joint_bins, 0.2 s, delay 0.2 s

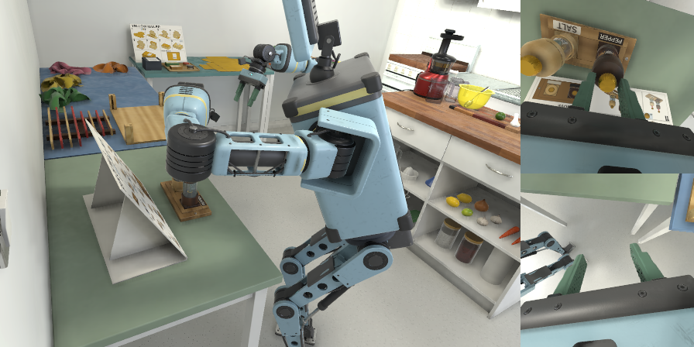R joints 142 87 -98 127 -69 75 -19, 404 -324 241, 25 42 -87, 86 -51 0, 66. L joints 121 36 -87 110 -85 93 115, 460 132 173, 0 0 -100, -64 77 0, 34. Torso joints 404. Base. Camera 129 1024 678, 11 -87 -49, -98 -18 11

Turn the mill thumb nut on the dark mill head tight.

128 128 128 128 128 128 128 153 131 129 124 129 129 125 193 0 128 128 128 128
